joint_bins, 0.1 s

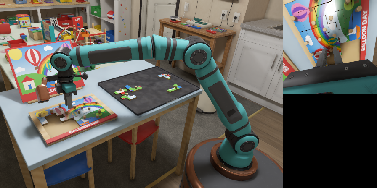R joints -78 32 68 0 80 -33, 252 884 851, 0 0 -100, -94 -35 0, 22. Camera -649 838 1422, 82 -28 -50, -29 -96 6

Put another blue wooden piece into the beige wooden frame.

133 120 140 128 124 137 50
